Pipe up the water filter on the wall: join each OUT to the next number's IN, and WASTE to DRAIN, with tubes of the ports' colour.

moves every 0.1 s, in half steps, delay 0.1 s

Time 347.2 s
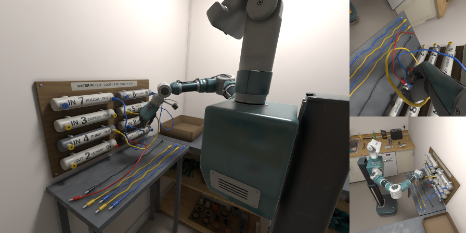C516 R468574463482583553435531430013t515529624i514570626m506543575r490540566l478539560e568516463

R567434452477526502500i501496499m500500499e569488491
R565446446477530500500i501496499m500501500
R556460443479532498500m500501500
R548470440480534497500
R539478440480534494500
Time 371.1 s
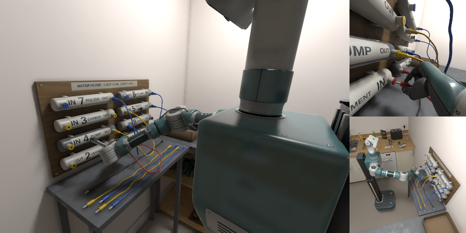C516 R433606453473570566542447573001t516536624i519558625m506546562r490543556l478541551e508552418

R496498501t502524490i501477489
hold
R496500499
hold
R497498497
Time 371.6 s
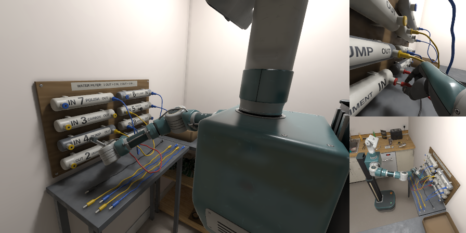C516 R432607453473570566542447573001t514536624i516558625m506545562r490543556l478541551e507552417

Rt503521492i504480492
Rt502514496i502487496r500500499l500501499
Rt502511497i500490497
Rt502514495i499486495
Rt502512496i501488496
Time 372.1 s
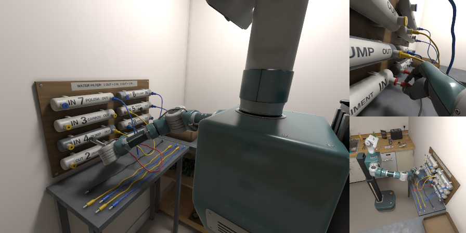C516 R432606453473570566542447573002t515536624i516559625m506545562r490543555l478542550e507552417

hold
R500498497
hold
Rt501511497i501489497
R497498497t501510497i501490497
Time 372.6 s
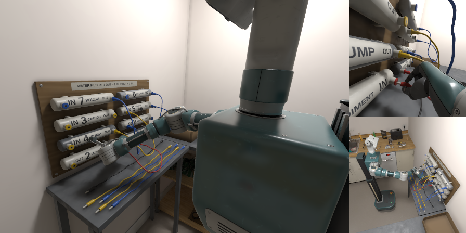C516 R431606453473570566542447573002t515536624i516559625m506545562r490543555l478542550e507552417

R494496497
R494498497
R493498498t502512496i502488496
R492500500t502513496i502487496
R492500500t503515495i503486495
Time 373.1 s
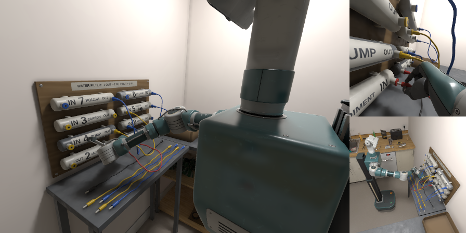C516 R431606453473570566543447573001t513536624i516559626m506545562r490543555l478542550e506553416

R493500501t504516495i503484494
R493500501t505517494i503483493
hold
hold
hold
R494500497
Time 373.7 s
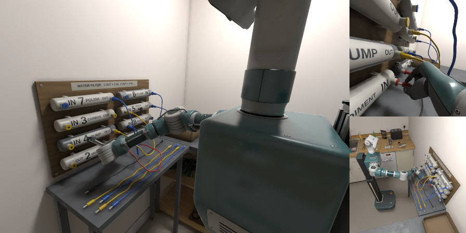C516 R430606453474570566543447573000t511537624i516559625m506545562r490543555l478542550e506553416

R492502494
R492500494
hold
hold
R494498500
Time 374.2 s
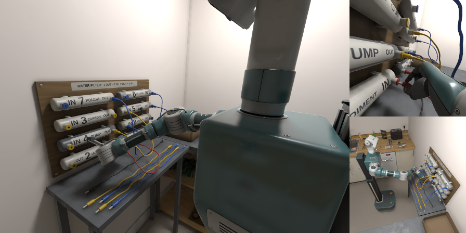C516 R430606453474570566543447573000t512538624i516560625m506545562r490543555l478542550e505553415

R494500500
R494502500
hold
R493500498
hold
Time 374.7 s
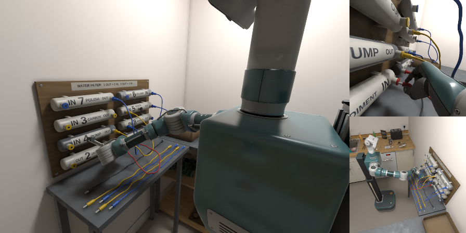C516 R430606453474570566543447573000t511538624i516560625m506545562r490543555l478542550e505553415

hold
hold
R493498498
R493498496
R493498496
R493496496
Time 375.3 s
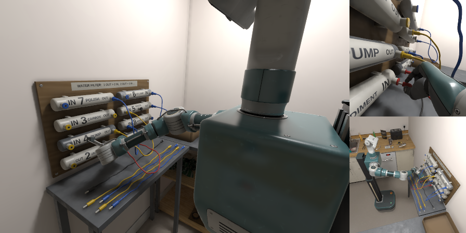C516 R430606453474570566543447573000t511538624i516560625m506545562r490543555l478542550e505553415

R493496498e494492497
R496498501
R496502501
R494504500
hold
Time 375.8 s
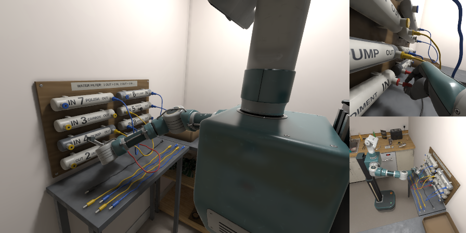C516 R430606453474570566543447573000t511538624i516560625m506545562r490543555l478542550e505552415

R492498497
hold
hold
hold
hold
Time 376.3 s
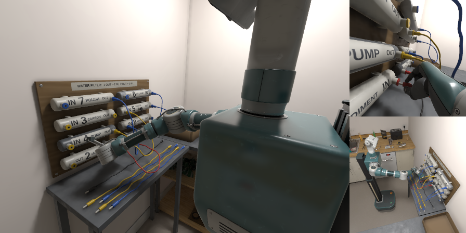C516 R430606453474570566543447573000t511538623i516560625m506545562r490543555l478542550e504552415

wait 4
R496500499
hold
R497500497
R499500496
R499500496
R501500496
R504500493
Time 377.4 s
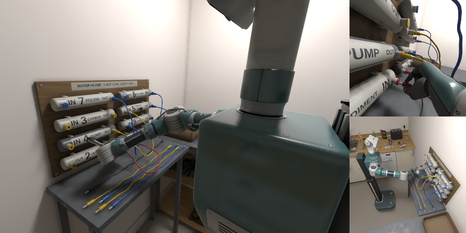C516 R430606452473570566542447573000t512537624i516559625m506545562r490543555l478542550e505552416

R507498493
R506498494t503513496i502485495
Rt502508497i501490497
Rt502507498i501492498m500499501r500500501l501499501
hold
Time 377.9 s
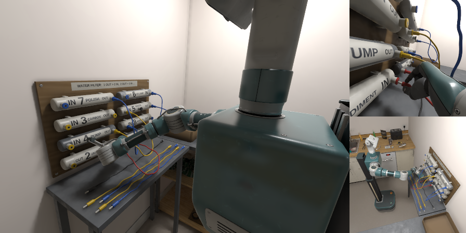C516 R430606452473570566542447574001t514536624i516559626m506545563r490543556l478542551e506552416

hold
Rm500500501
hold
R503498497
hold
hold
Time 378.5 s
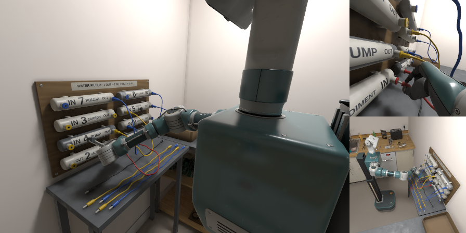C516 R431606452473570566542447574001t514536624i516559626m506545564r490543556l478541551e506552416

hold
R504496501499492496500
R507496504496484493500
R508496506496484493500
R506498503497490494500
R501498499
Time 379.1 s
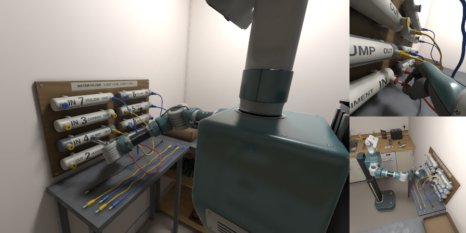C516 R432606453471573562534447578001t514536624i516559626m506545564r490543556l478541551e510550420

hold
Rt502509497i502491497r500499501
Rt502511497i502489497r499500500
Rt502512496i502488496m500500499
Rt502514496i502486495
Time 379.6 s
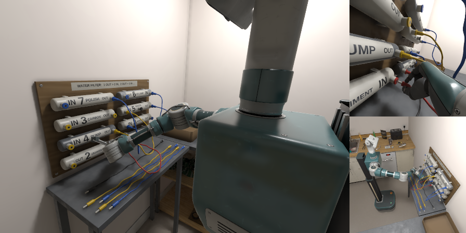C516 R432606453471573561532447579001t515536624i516559626m506545564r490542557l478541551e510549421

Rt501512497i501488496r500500499
R499498499t501510497i501490497
Rt502512496i502488496
Rt502514495i503486495
Rt502516495i503484495
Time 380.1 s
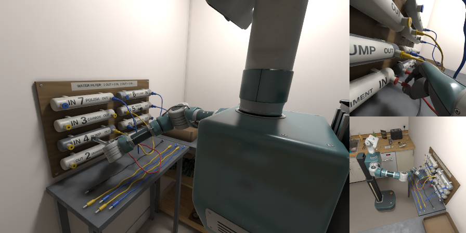C516 R432606453471573561532447579001t515536625i516559626m507545563r490543556l478541551e510549420

Rt502517494i502483494
hold
Rt502517494i502483493
R499498499
R497498500
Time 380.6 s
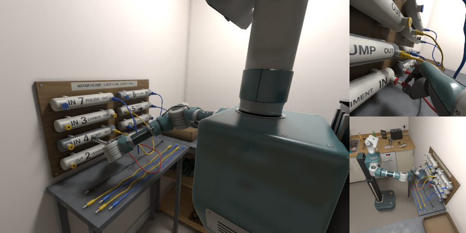C516 R432606453471573561532447579000t514536624i516559626m507545563r490543556l478541551e510549420

R497500500
R499500499
R497498497
Rt502513496i502488496m500501500
Rt501509498i501492498
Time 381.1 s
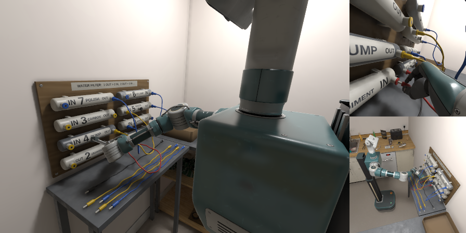C516 R431606454471573561532447579000t514536624i516558626m507545563r490543556l478541551e510550420

R500498497
Rm500500501r500500501
Ri501490497
Rt501510497i502489497
hold
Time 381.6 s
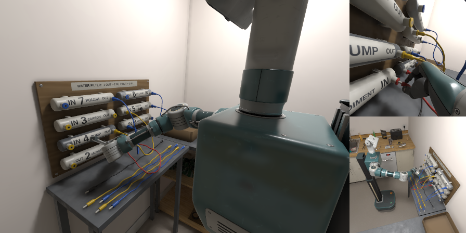C516 R431606453471573561532447579001t514536625i516559626m507545563r490543557l478541551e509550420

Rt501512496i502488496
Rt502513496i502487496r500500499
R500498497t502516495i502484495m500500499
R497496497t502517494i503483494
Rt502519493i503481493
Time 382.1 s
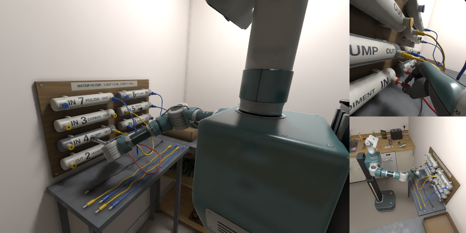C516 R431606453471573561532447579000t515536625i516559626m507545563r490543556l478541551e509550420

R496496499
R494498500r500501499
R494498500t502516495i503483494
R494500500
R493500498t502511497i502489496m500499501r500499501
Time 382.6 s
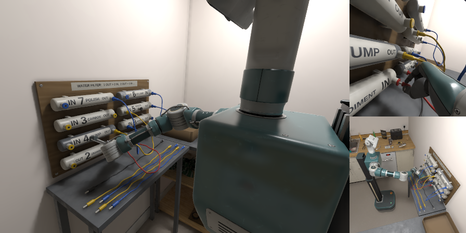C516 R430605454471573561532447579000t514537625i516558626m507545563r490543556l478541551e509550419

Rt503510497i502490497m500499503r500499502l501499502
R494498500t503510497m500499504r500499503l501499503
hold
Rm500500502r500499502
hold
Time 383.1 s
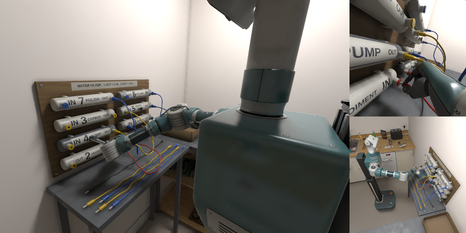C516 R429606454471574561532447579000t513537625i516558626m507544567r490542559l479540554e508550419

R497500497
R496500496
R494500494
Rm500500501r500500501l500500501
R499498496i501491497
R501498499i501493497
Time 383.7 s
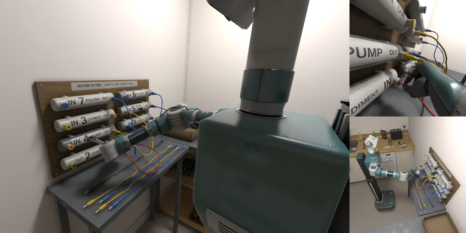C516 R429606453471573561532447579000t515542623i517554625m507544568r490541560l479540554e508550419

R501498501i501494498
R500500500t501506498i501494498
Rt501507498i501493498m500500499r500500499l500500499
R501500496t501508497i501492497
Rt501509497i502490496m500500498r500501498l500500498
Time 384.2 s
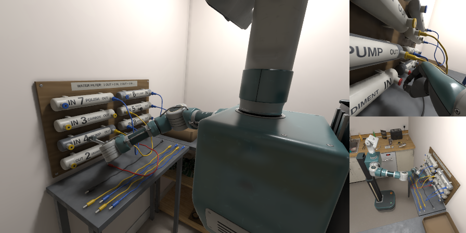C516 R429606454471573561532447579000t515542623i517553625m507544568r490541561l478540555e508550419

Rt501510497i502489496m500500498r500500498
R499498490499502501500t501507498i501492497m500500499r500500499l501500500
R496498482497502506500t500498499i499501499m500499503r500499503l501500502
R494508467494504508500t500488500i499510500m499499507r500497504l500499503
R491526456491508511500t500486501i499512501m500498505r500499506
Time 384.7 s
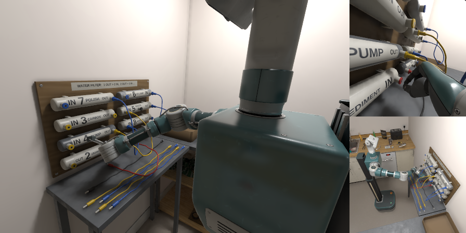C516 R428606452469574560534449579000t515541623i516554625m507543568r490541560l479540555e508551418

R488540445486510514500i499510501m500499503l500500502
R487542438481510518500m500500502r500501503
R491528442476510518500l501500502e489518483
R495508455469506516500m500501501l500500502
R502488473466500513500m500501501
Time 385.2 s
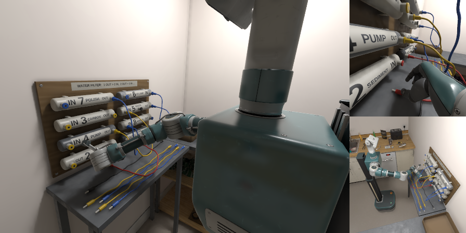C516 R425615437463578550547469583011t515528625i516565625m506543574r490540566l479540558e504558413

R509476489469496511500l500500501
R517472503472494511500
R528478518476494509500
R525494523480496508500
R508512517486500508500
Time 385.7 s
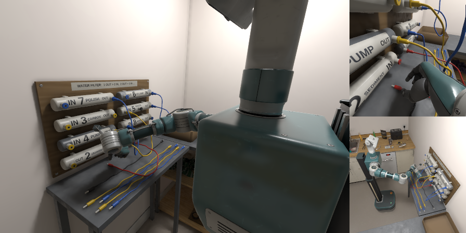C516 R429610437453584527546497589012t515528625i515565625m506544574r490540566l479539559e514554423

R498518507491502505500e506504503
hold
R499498499
hold
hold
R496506501500500497500
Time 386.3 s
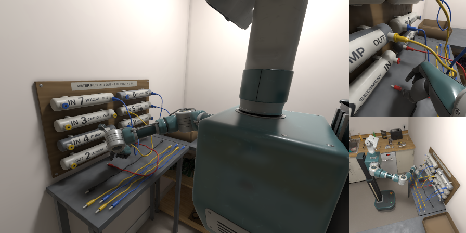C516 R428613439450584523547504588012t515528625i515565625m506544574r490540566l479539559e518555425

R486518505500502494500
R477528508500504492500
R470536512499506490500
R472538511499504490500
R483540505500502494500
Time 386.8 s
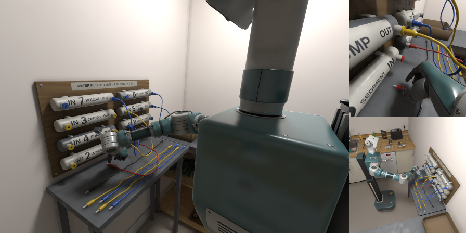C516 R423620442457587523550501587012t515528625i515565625m506544574r490540566l479539559e509558417

R494534503
R500524500501502499500
R500514497
hold
hold
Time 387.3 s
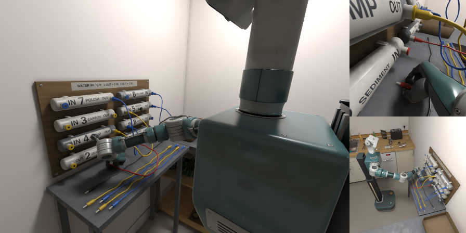C516 R422627443459588524551500586011t516529624i515565625m506544574r490540566l479539559e507562414

Rt499503500i500497500
Rt499505500i500495500
Ri500495500
Rt499506500i500494500
Rt499506500i500495500
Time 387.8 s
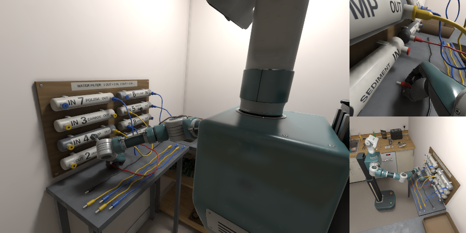C516 R422627442459588524550500586005t516532625i516561626m506544574r490540566l479539559e507562414

Rt499506500i501494500
Rt499505498i501496498
Rt500509497i502492497m500500498r500500498l500500499
Rt500513495i502488495m500500497r500500497l501500497
Rm500500497
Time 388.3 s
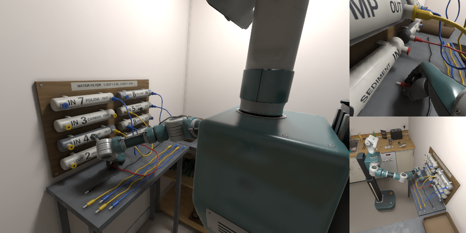C516 R422627442459588524550500586002t516534625i516558625m506544573r490540564l479539558e507562414

R503502500t500513496m500500497r500500497
Rm500500497r500500497l500500498
Rm500500497l500500498
Rm500500497r499500497l500501498
hold
Rm500500497r500501497l500501498
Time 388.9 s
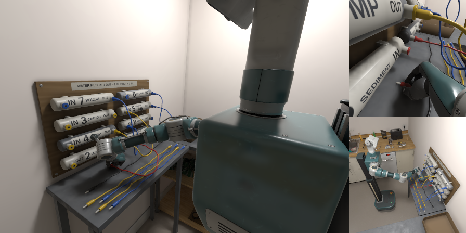C516 R422627442459588524550500586002t516534625i516558625m507544567r490540559l479540554e507562414

hold
Rm500500497r500501498l500501498
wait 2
Rm500501498r500501499
hold
R503498500t500512496i501490497r500501499
R503494500r499501499
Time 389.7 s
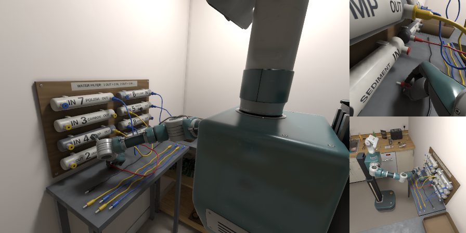C516 R422627442459588524550500586002t516534625i516558625m507545563r490542556l478542551e507562414

hold
Rt500508498i501493498m500500501r500501500
Rt500505499i501495499m500499502r500500502l501500501
Rm500499503r500499503l501499502
Rm500499504r500499503
Rl500499502
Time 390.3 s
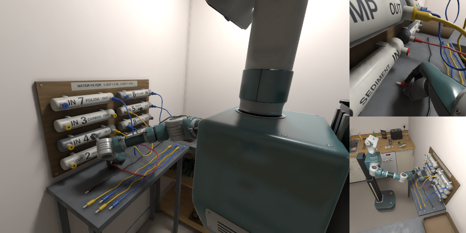C516 R422626443459588524551500586003t516534625i516559626m507544565r490542558l479541553e507561415

hold
Rt501507498i501493498r500500501
Rt501510497i501491497m500500499r500500499l501500500
Rm500501498l500501498
R503496497t501511497i502490497r500501498
Rm500501498r500501498l500501498
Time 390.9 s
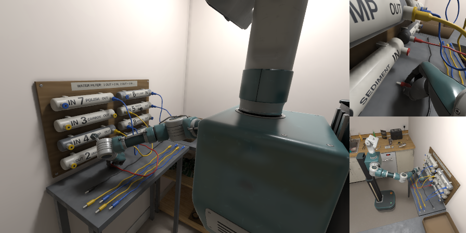C516 R422626443459588524551500586002t516534625i516558626m507544566r490542559l478541554e507561415

R504494496i501490497m500500498r500501498
R507492493
R510486490e505488509
R514482489501500499500
R517478489503500497500
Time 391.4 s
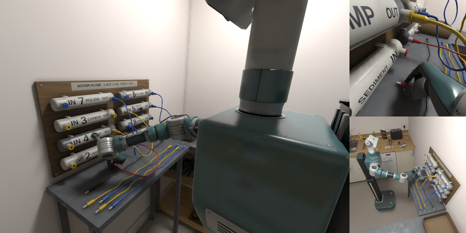C516 R423624442459588524550500586002t516534625i516558626m507545564r490543557l478542552e509560416

R517476486504500499500
R516474485507500499500
R517474483510502496500
R509478483514502495500
R500486483517500495500
